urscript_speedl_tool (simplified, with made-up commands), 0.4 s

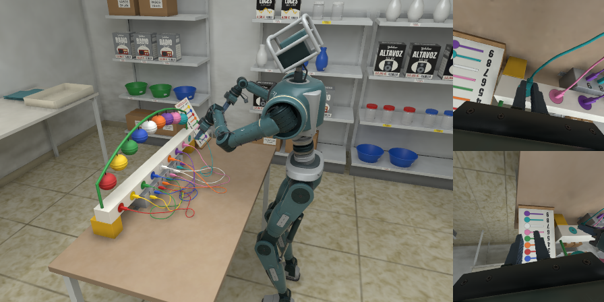R -27 686 1874, -56 83 -4, 7 0 -100, 22. L -169 765 1658, -55 82 17, -29 1 -96, 11. Base. Camera 890, 0 46 89, 100 1 0

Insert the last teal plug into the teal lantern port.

right: speedl(in_tool([0.000, 0.000, 0.000, 0.00, 0.00, 0.00]), a=5)
right: rq_move(204)
left: speedl(in_tool([-0.005, 0.000, 0.012, 0.00, 0.00, 0.00]), a=5)
left: rq_move(255)
set_base([0.000, 0.000, 0.000])
